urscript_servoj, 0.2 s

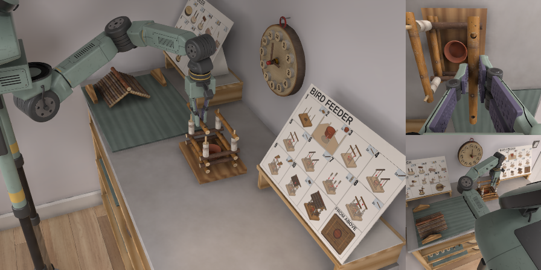R joints -23 112 83 89 68 98 23, 701 -221 195, 0 1 -100, -100 3 0, 14. Torso joints 604. Base. Camera 233 -1357 982, 32 76 -57, 92 -38 1
servoj([-0.4015, 1.9618, 1.4430, 1.5600, 1.1807, 1.7028, 0.3972])
rq_move(225)
set_torso([0.604])
set_base([0.000, 0.000, 0.0000])

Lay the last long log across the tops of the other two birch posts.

servoj([-0.3854, 1.9588, 1.4484, 1.5535, 1.1847, 1.6946, 0.3897])
rq_move(237)
